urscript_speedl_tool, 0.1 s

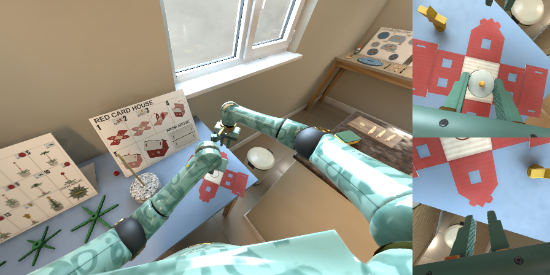R 95 550 438, 0 100 -1, -92 0 40, 20. L 39 537 313, 16 91 39, 92 0 -39, 36. Base. Camera 626, 0 75 66, 100 0 0

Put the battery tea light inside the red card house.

speedl(in_tool([0.000, 0.000, 0.000, 0.00, 0.00, 0.00]), a=5) # right
rq_move(209) # right
speedl(in_tool([-0.044, 0.005, 0.101, 0.00, 0.00, 0.00]), a=5) # left
rq_move(181) # left
set_base([0.000, 0.000, 0.00])
